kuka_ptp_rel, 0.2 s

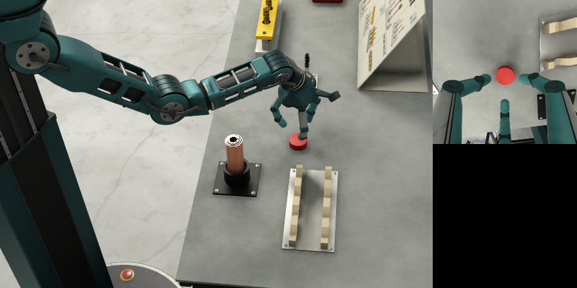R joints -52 38 58 14 -59 158, 415 460 70, 0 0 -100, -34 -94 0, 58, tips 0 -37 152, 32 19 152, -32 19 152. Torso joints 768. Base. Camera 981 -691 1308, -41 57 -71, 86 51 -8

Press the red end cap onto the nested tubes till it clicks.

PTP_REL {A1 0.02, A2 -0.15, A3 -0.40, A4 0.08, A5 0.57, A6 -0.19}
SET_torso({t1 -3.3})
